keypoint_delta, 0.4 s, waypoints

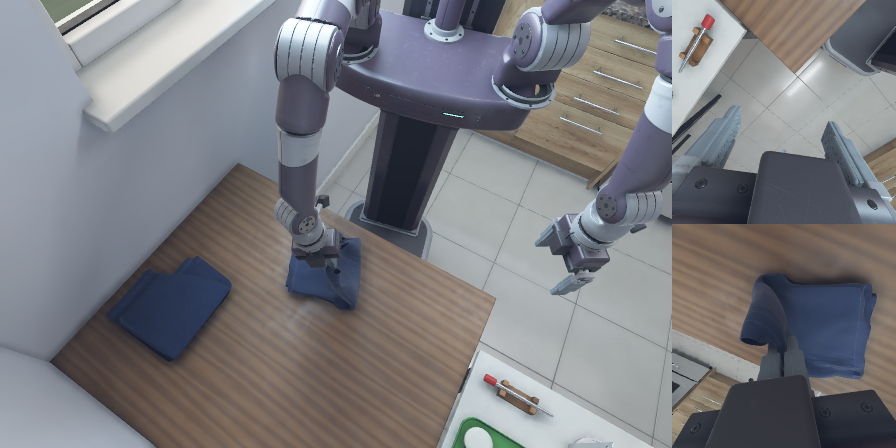R 8 823 378, 29 96 0, -96 29 6, 7. L 448 695 319, 0 100 0, -3 0 100, 94. Base. Camera 957, 2 86 51, 100 -3 0

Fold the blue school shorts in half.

R453521502518491501528493501 L500500500 B500500500
